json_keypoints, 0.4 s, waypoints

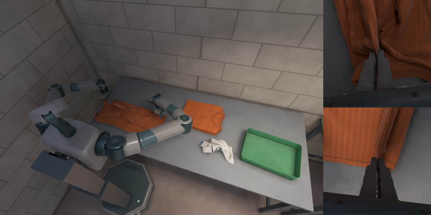R 575 -276 52, 0 0 -100, 100 -4 0, 3. L 587 242 69, 0 0 -100, -100 4 0, 4. Base. Camera -151 -667 1342, 52 27 -81, 33 -94 -10
{"right": {"points": [574.1, -276.2, 172.1, 563.0, -275.8, 52.0, 586.1, -276.6, 52.1]}, "left": {"points": [587.0, 241.9, 189.5, 575.4, 242.9, 69.4, 599.4, 241.9, 69.5]}, "base": [0.0, 0.0, 0.000]}

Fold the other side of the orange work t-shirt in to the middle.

{"right": {"points": [563.2, -275.7, 156.7, 553.0, -275.1, 36.6, 574.0, -275.9, 36.7]}, "left": {"points": [569.8, 243.0, 164.7, 559.1, 243.9, 44.7, 580.7, 243.0, 44.7]}}
